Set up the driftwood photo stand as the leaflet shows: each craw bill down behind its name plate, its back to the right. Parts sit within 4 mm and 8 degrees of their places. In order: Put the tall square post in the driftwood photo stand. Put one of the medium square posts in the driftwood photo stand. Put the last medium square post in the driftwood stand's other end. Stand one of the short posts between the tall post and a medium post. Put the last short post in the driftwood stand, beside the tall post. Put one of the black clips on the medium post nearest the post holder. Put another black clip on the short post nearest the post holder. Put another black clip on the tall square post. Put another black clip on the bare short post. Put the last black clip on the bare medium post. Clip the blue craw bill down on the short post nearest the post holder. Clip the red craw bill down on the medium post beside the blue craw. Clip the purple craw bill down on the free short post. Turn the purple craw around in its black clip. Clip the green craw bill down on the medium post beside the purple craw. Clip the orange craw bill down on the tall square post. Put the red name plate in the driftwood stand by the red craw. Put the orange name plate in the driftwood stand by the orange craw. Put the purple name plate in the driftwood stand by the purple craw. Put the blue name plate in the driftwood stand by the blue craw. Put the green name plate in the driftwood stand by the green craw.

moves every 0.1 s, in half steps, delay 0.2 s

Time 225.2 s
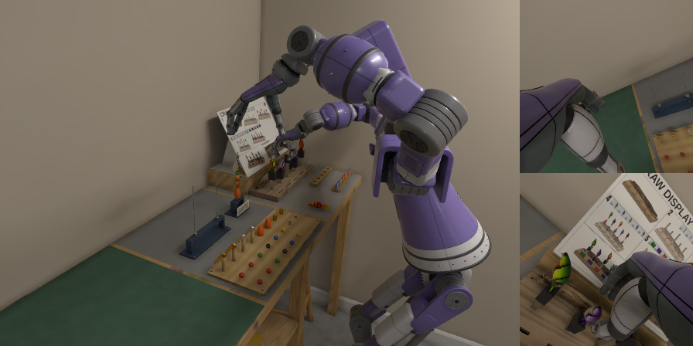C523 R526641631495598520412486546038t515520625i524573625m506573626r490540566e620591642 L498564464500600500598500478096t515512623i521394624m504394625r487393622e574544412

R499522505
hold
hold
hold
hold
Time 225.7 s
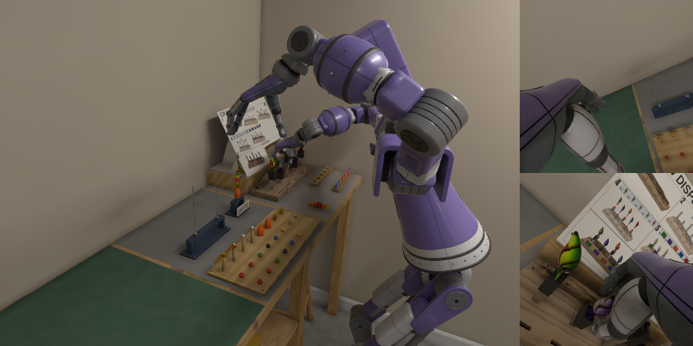C523 R526648633495598520412486546038t515520625i524573625m506573626r490540566e619591642 L498564464500600500598500478096t515512623i521394624m504394625r487393622e574543412

hold
R498498501
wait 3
R501500502t500506500i500495500m500494500
R501500502499500503500
Rt500506500i500495500m500494500
R500500500498500501500t500505500i500495500m500494500
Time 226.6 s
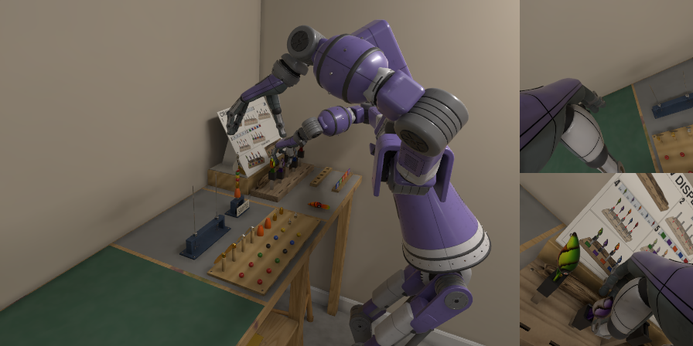C523 R526648633495598520412486546032t515523625i524570625m506570626r490540566e619591642 L498564464500600500598500478096t515512623i521394624m504394625r487393622e574543412

Rt500505500i500495500m500494500
Rt500505500i500495500m500494500
Rt500502500i500495500m500494499
Rt500500499i500495500m500499499
Rt500500499i500495500
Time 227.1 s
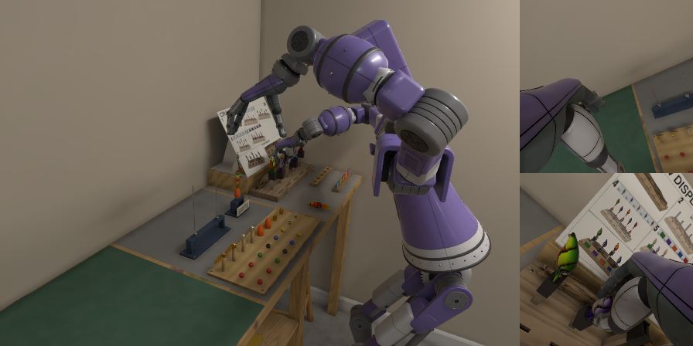C523 R526648633494598519413486546018t515529625i524563625m506562626r490540566e620591642 L498564464500600500598500478096t515512623i521394624m504394625r487393622e574543412

Rt501508498i499499499m500497498
Rt501513497i499498498m500494498r500500498
R500498500i499498499r500500497
R500488500499500498500r500500497
R498476501497498495500t500510498i499496499m499494498r500500497
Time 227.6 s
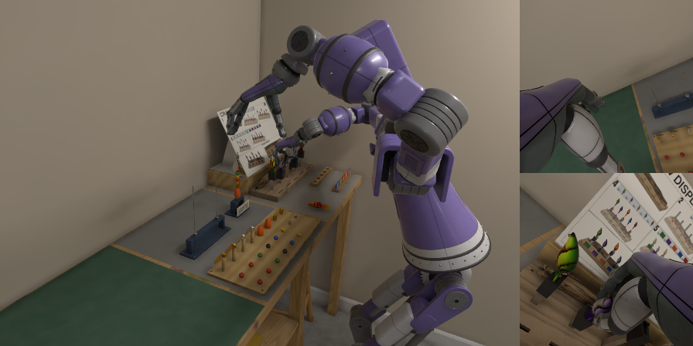C523 R526648633494598519413486547016t515530624i524561625m507561626r490541564e620591642 L498564464500600500598500478096t515512623i521394624m504394625r487393622e574543412

R494472506491498489500r500500497
R490476506487498482500
R488484507486498480500r500501497
R490490506489498486500
hold
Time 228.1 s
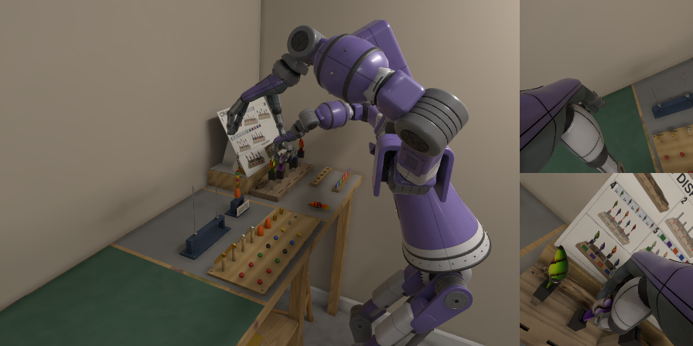C523 R525642634505599511411499546016t515530625i524561625m506561626r490541559e616589642 L498564464500600500598500478096t515512623i521394624m504394625r487393622e574543412

Rr500501498
hold
hold
R498500501501500497500
R497504499502500496500
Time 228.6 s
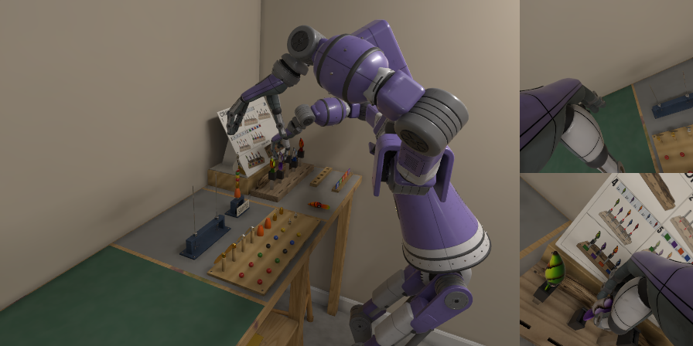C523 R524642635508599509411503545016t515530625i524561625m506561626r490542557e615588642 L498564464500600500598500478096t515512623i521394624m504394625r487393622e574543412

R497508499504500495500
R499512498
R500512500501500497500
R501512502
R502510503497500502500
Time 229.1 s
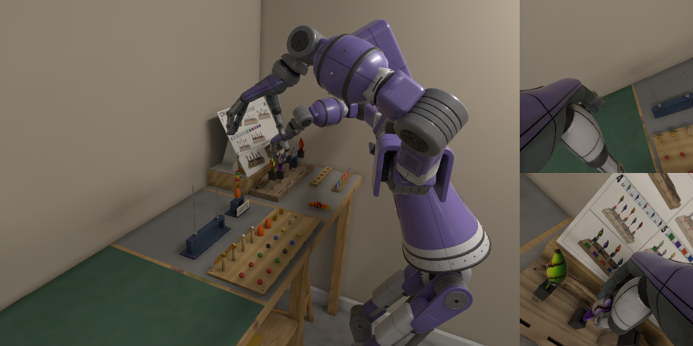C523 R524643635511599511411505545016t515530625i524561625m506561626r490542557e613587642 L498564464500600500598500478096t515512623i521394624m504394625r487393622e574543412

R503510505493500504500
R504510507491500505500
R504510507493500504500
R503510505493500504500
R502508503495500503500
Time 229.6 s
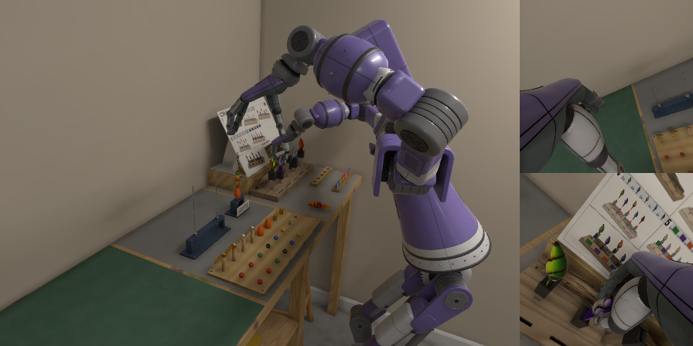C523 R524646636508600506411505545016t515530625i524561625m506561626r490542557e615589642 L498564464500600500598500478096t515512623i521394624m504394625r487393622e574543412

hold
hold
R500500500t500508498
Rt500504499i500498499m500497499
Rt500499500i500501500m500501500
hold
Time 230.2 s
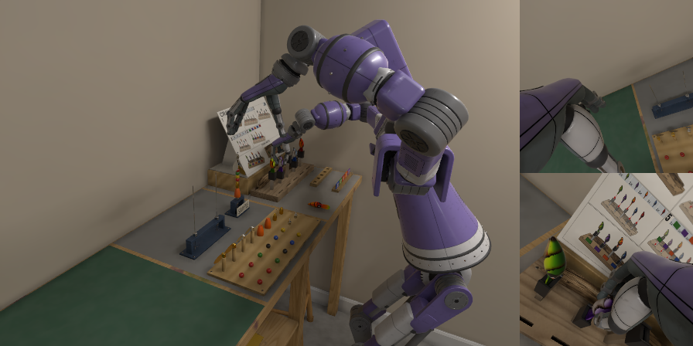C523 R525648636507600503411505545016t515530625i524561625m506561626r490542557e617590642 L498564464500600500598500478096t515512623i521394624m504394625r487393622e574543412

Rt500499500i500502500m500502500
Rt500498500i500503500m500502500
Rt500496500i500504500m500504500
Rt500492500i500509500m500510500r500499504
Rt500488500i500513500m500514500r500499505
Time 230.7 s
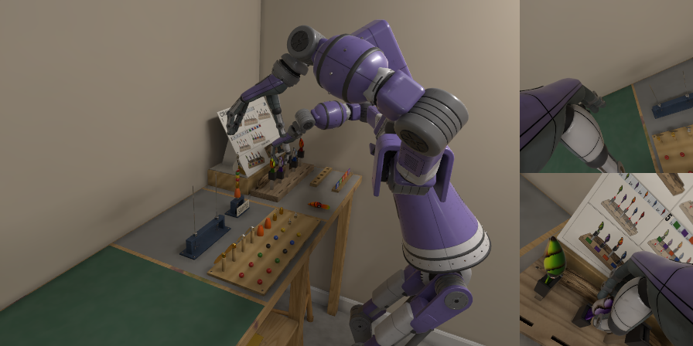C523 R525648636507600503411505545022t515527625i524564625m506564626r490542557e617590642 L498564464500600500598500478096t515512623i521394624m504394625r487393622e574543412

Rt500491500r500499505
Ri500506500r500499505
Rr500499504
hold
hold
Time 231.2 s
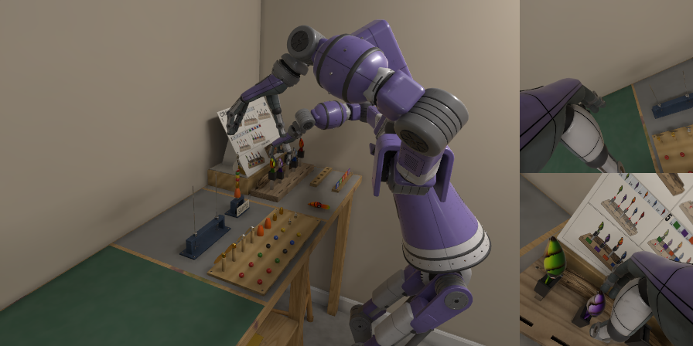C523 R525648636507600503411505545048t515515625i524578625m506578626r490540564e616590642 L498564464500600500598500478096t515512623i521394624m504394625r487393622e574543412

Rr500500501
R500488500t500501500
R497470499
R496450498499504498500
R497438495502510496500
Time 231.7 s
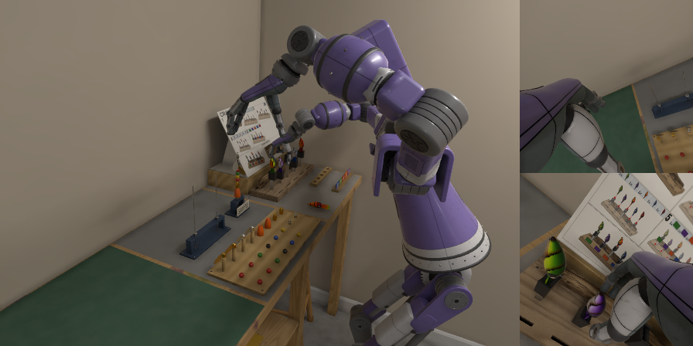C523 R525647636507600503411505545048t515515625i524578625m506578626r490540566e617590642 L498564464500600500598500478096t515512623i521394624m504394625r487393622e574543412

R505438481507524491500e473468497 Le500502500
R519446461511540487500
R533468446515550482500
R544494437516554479500
R547514435514554480500
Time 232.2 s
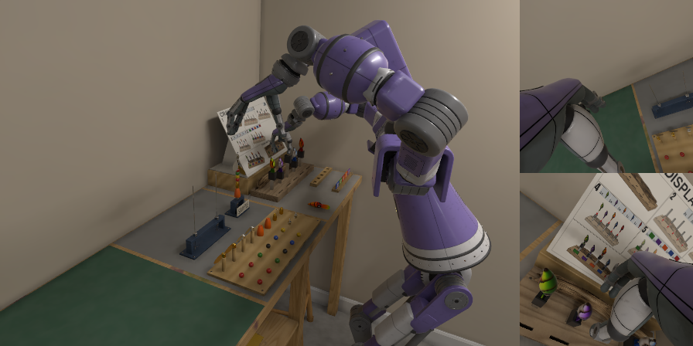C523 R526633632513599506420507559048t515515625i524578625m506578626r490540566e611584641 L498564464500600500598500478096t515512623i521394624m504394625r487393622e574543412

R547524435514556480500
R547530437516556479500e413474470
R546536436516556479500e410468463
R547538437516556479500e410470454
R544540441516554479500e419472453
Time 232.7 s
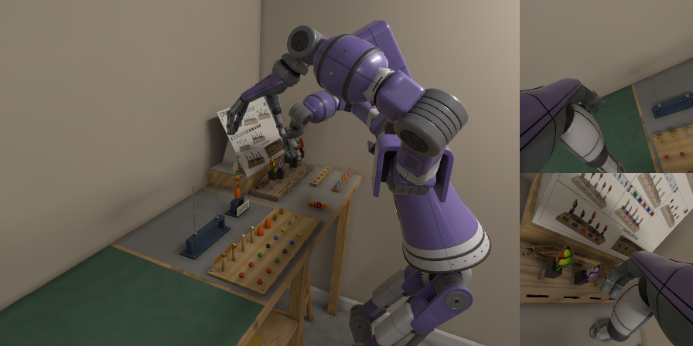C523 R538635616532594507458508590048t515515625i524578625m506578626r490540566e592576636 L498564464500600500598500478096t515512623i521394624m504394625r487393622e574543412

R545544443514554480500e422488451
R544548446514556480500e425498449
R542548449514554480500e437510456
R540552453515552482500
R532548460511546484500
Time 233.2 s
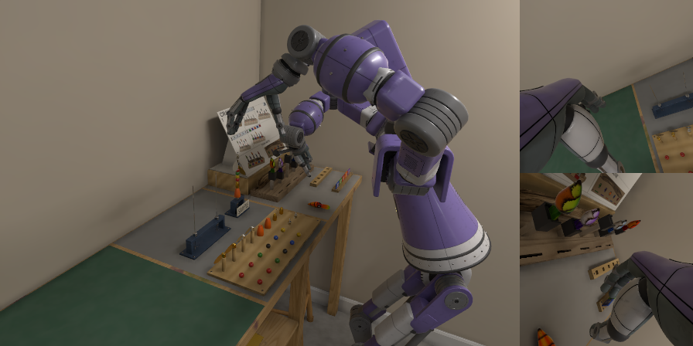C523 R552646599551586498512496599048t515515625i524578625m506578626r490540566e568572622 L498563464500600500598500478096t515512623i521394624m504394625r487393622e574543412

R524540470509538488500
R515532482507526491500
R509524492503518493500
R505516497501510497500
hold
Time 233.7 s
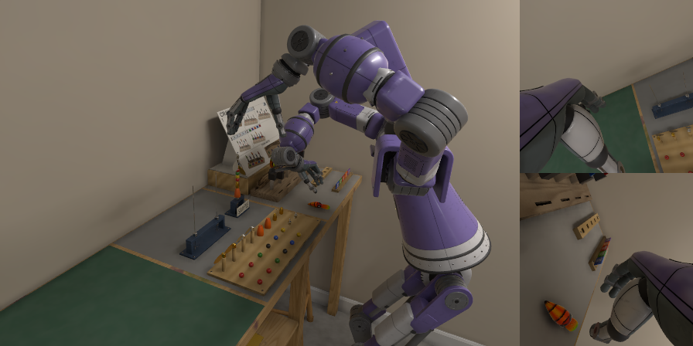C523 R559656591558580487541484590048t515515625i524578625m506578626r490540566e561579618 L498564464500600500598500478096t515512623i521394624m504394625r487393622e574544412

R500500500500500500500
hold
Rt500502500i500499500m500498500
R500510500t500506500i500495500m500494500
R500526500
R498540501t500505500i500495500m500494500
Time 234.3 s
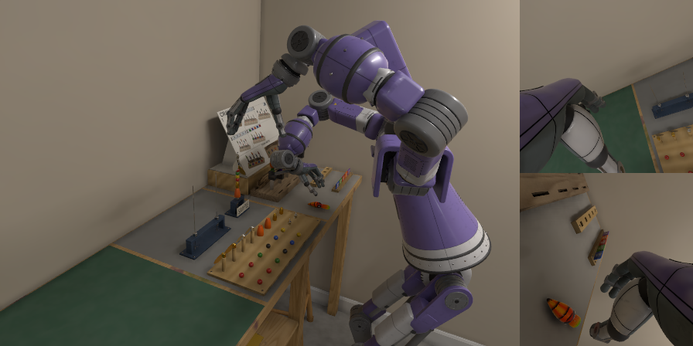C523 R559658590559580485545483588046t515516625i524578625m506577626r490540566e561581618 L498564464500600500598500478096t515512623i521394624m504394625r487393622e574544412

R498548501t500505500i500495500m500494500
R500550500t500505499i500495500m500494499
R500546500501500502500t500505499i500495500m500494499
R500536500t500505500i500495500m500494500
R500528500i500495500m500495500
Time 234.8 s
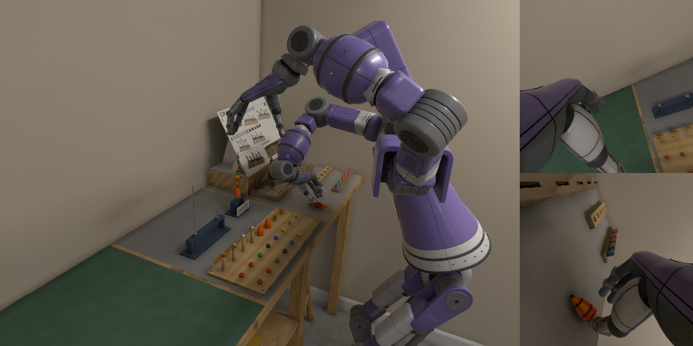C523 R559670590559580485545483588026t515526624i524568625m506566625r490540566e558589616 L498564464500600500598500478096t515512623i521394624m504394625r487393622e574544412

R500516500t500503500i500495500m500495500
Rt500505500i500495500m500495500
Rt500501500i500499500m500499500
Rt501506498i499498499m500498498r500500499
Rt501510497i499496498m500496497r500500497
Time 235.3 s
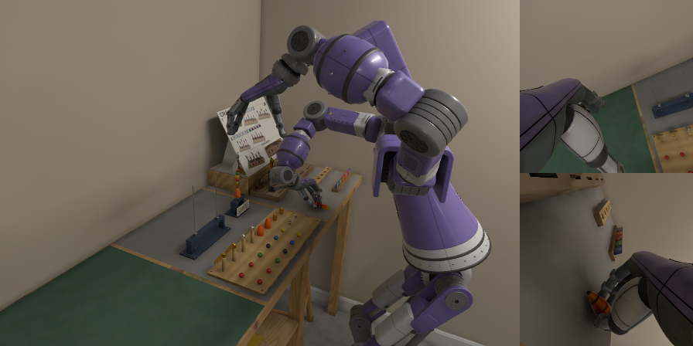C523 R559674590559580486545483587018t515529625i524563626m506561626r490540566e557591615 L498564464500600500598500478096t515512623i521394624m504394625r487393622e574544412

Rt501512496i499494498m500494497
R500490500t501511497r500500497
R500476500498498501500r500500497
R499460503494490506500r500500497
R498450508488480514500r500500497e529448525
